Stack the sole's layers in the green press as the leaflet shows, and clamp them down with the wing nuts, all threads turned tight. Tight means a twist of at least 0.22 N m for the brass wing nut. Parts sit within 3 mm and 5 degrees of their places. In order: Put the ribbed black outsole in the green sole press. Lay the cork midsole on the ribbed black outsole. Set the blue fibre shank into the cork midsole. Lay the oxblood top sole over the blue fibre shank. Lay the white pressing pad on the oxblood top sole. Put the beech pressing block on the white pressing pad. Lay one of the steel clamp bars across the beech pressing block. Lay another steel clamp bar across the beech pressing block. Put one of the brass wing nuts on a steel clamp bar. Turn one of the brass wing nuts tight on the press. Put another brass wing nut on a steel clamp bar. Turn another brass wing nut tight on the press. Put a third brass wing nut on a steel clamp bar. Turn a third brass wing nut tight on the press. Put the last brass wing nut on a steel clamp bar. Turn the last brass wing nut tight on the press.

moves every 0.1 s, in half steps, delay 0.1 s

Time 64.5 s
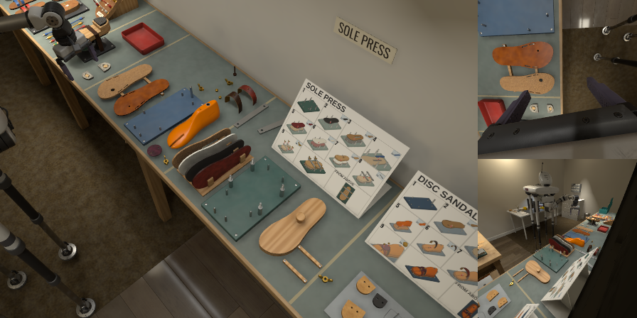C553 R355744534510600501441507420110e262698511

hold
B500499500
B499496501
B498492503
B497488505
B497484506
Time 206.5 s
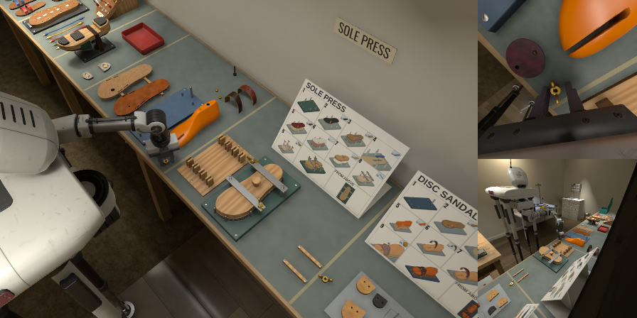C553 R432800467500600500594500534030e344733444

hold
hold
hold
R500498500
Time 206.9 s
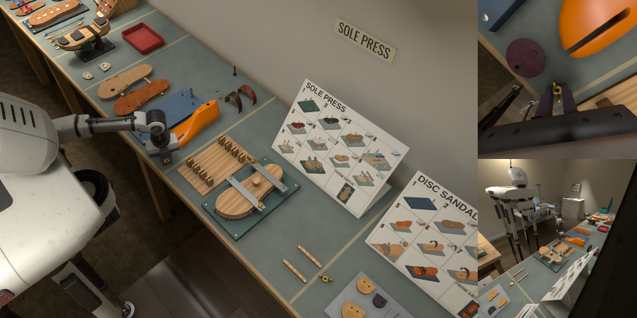C553 R432800467500600500594500534017e344733444

R504478498
R510450497
R525418490
R540398484e534444523
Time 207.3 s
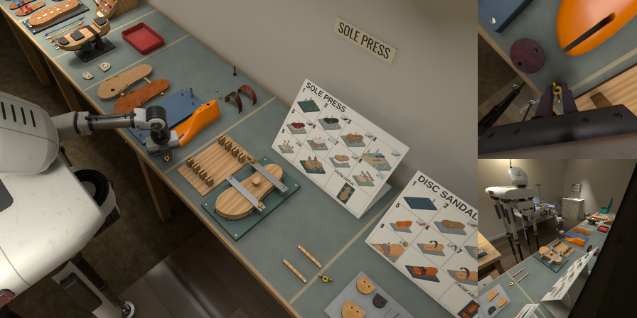C553 R433794466500600500594500534017e345731444

R559400476e549440533
R573414469e561444538
R588440463
R600462460
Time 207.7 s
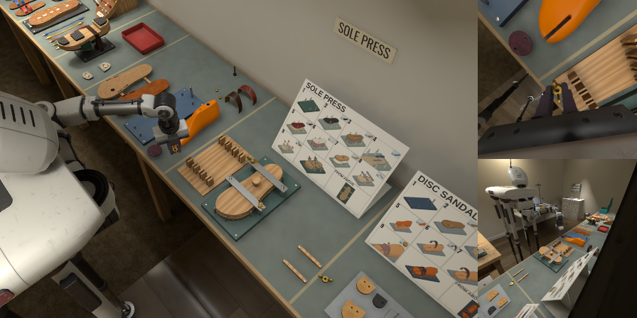C553 R445775461500600500594500534017e353720450

R613482453e611484551
R622494450e624484547
R626500448e631488539
R626502448e632492529
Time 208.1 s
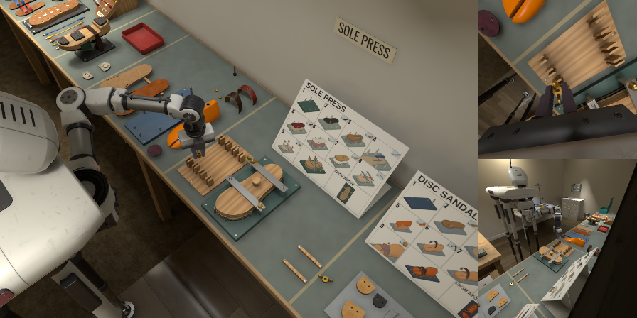C553 R468772452500600500594501534017e375715460

R626500448e637492518
R624500448e636494508
R624500448e635496497
R624500448e634498487
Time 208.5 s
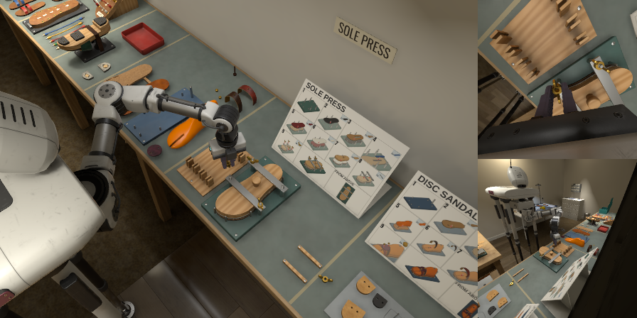C553 R494772442499600499594501534017e403714465

R626500448e633500477
R626500448e632502467
R626500448e627506458
R619502452e617504451
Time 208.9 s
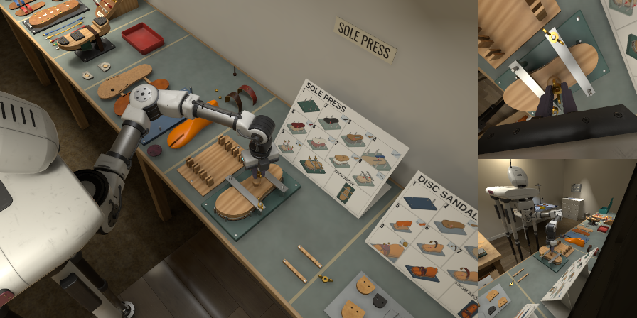C553 R519772431499600499594501534017e430714461

R596510461
R569516473
R535516487
R514508497
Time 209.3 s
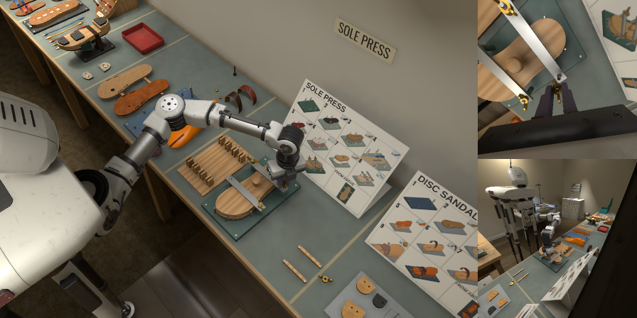C553 R537774424499600500594501534017e450716452

hold
hold
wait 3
R498500502
hold
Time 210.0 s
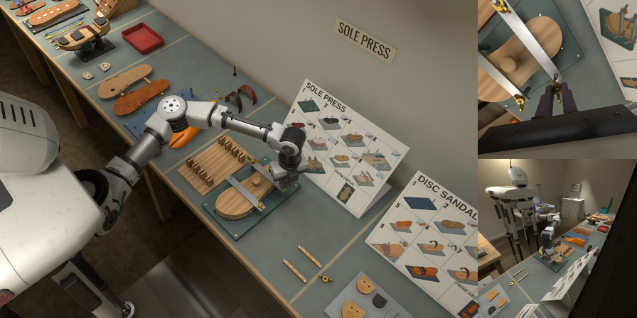C553 R538775424500600500594500534017e451716452

hold
hold
R500504504
R497506508
R495512514
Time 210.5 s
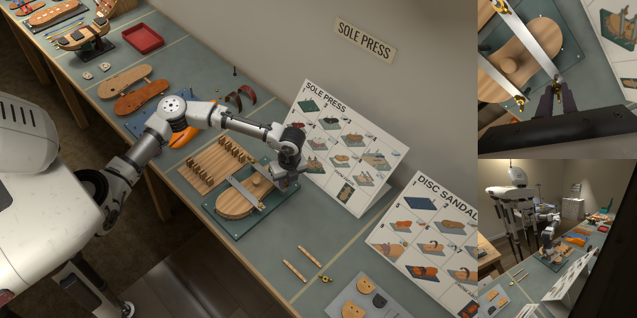C553 R537775425500600500594500534017e451717452

R494514516
R497516512
R499516506
R500514502502500500500
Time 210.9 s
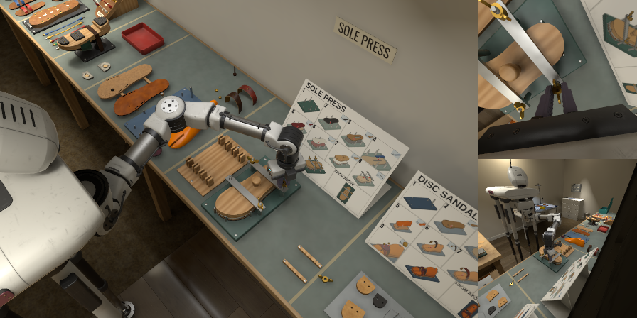C553 R537778427500600500594500534017e450718453

R500510502
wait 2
R500510500
R500510500500500500500
R500510498
R500508496
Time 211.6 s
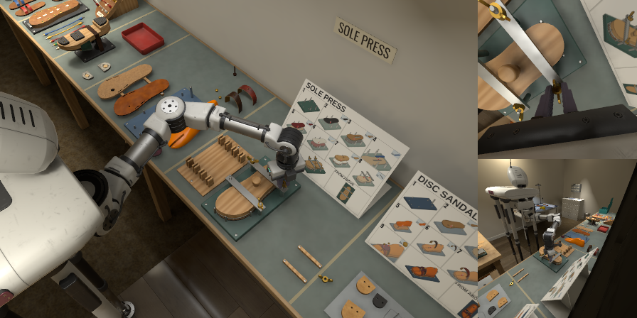C553 R537778427500600500594500534017e450719453

hold
hold
R500508496
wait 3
R500500502
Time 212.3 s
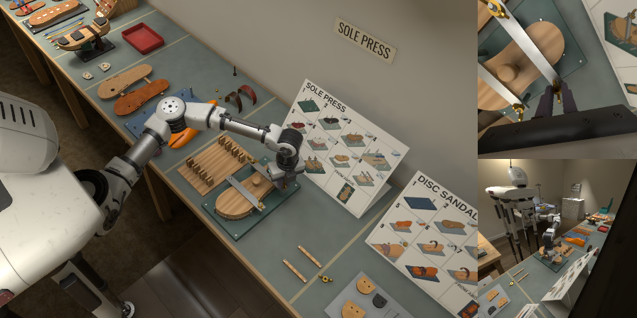C553 R537779427500600500594500534017e450719453

R499498506
R497498510
hold
R497500510
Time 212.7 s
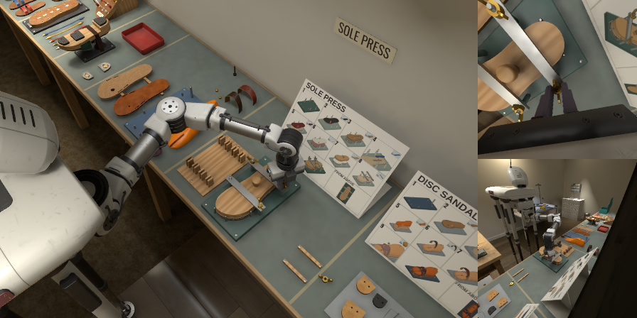C553 R537779427500600500594500534017e450719453

hold
hold
R499506508
R500510504
R502516502e502500498
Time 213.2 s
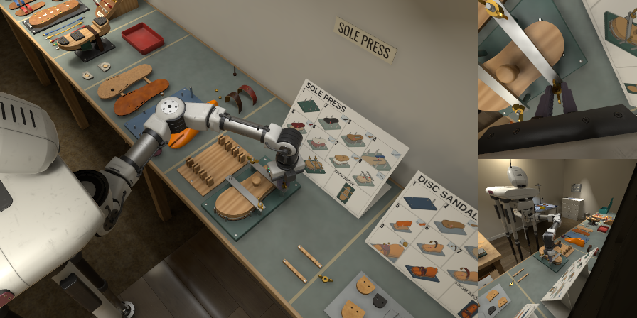C553 R537779427500600499594500533017e449720453

R502516502502506500500e502498498
R502510502502546500500e504504498
R502504502502590500500e502508500
R502504502500616500500
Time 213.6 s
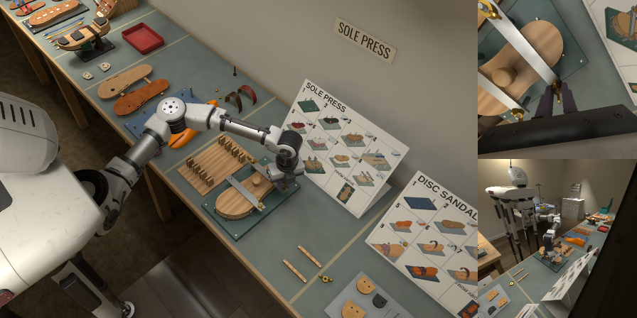C553 R537782427500600500597500523017e450720453

R502504502500620500500e498506502
R502504502500620500500
R504504502500614500500
R504504502500576500500e500504500
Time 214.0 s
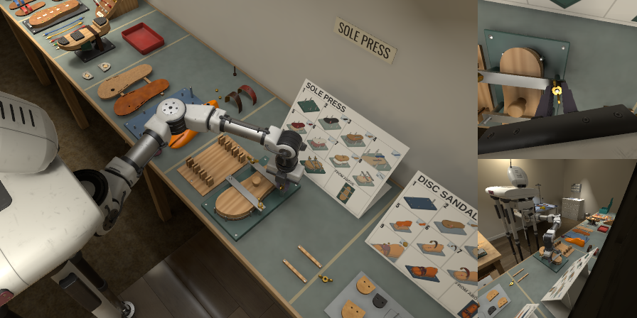C553 R536782427500600500584500446017e450722454

R504504500500534500500
hold
hold
R504504500500500498523
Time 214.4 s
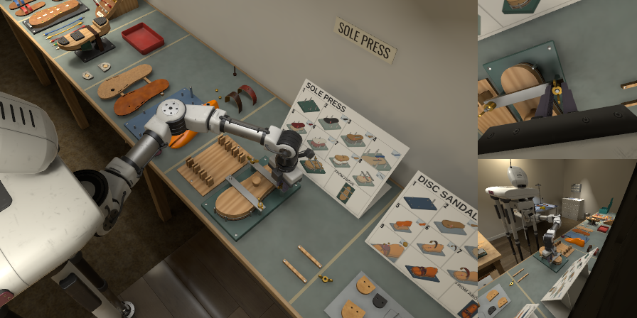C553 R536782427500600500561500421017e450722454

hold
hold
hold
R504504500
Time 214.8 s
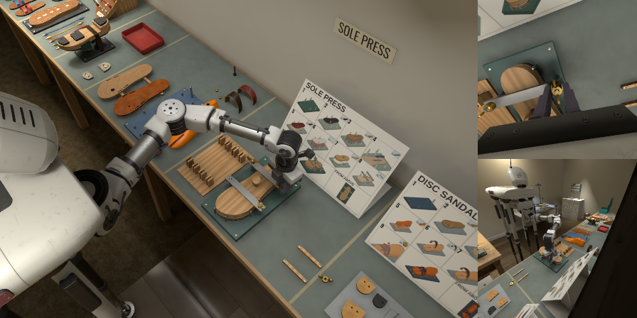C553 R536782427500600500561500421029e450722454

hold
R504498500500498500500
R527486507500486500500
R551476509500474500500
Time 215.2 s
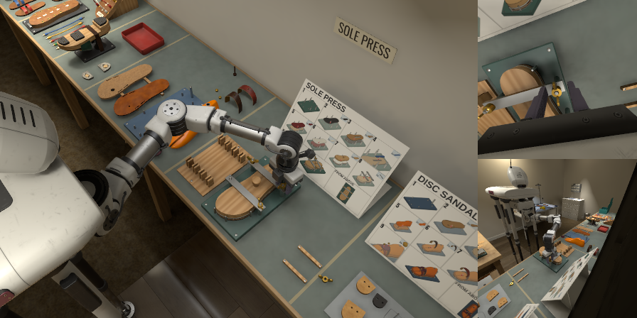C553 R537782427500600500562500422040e450722453

R555478493500466500500
R539492470502464500500
R507500450502464500500e518492486
R477502445500464500500e494490503
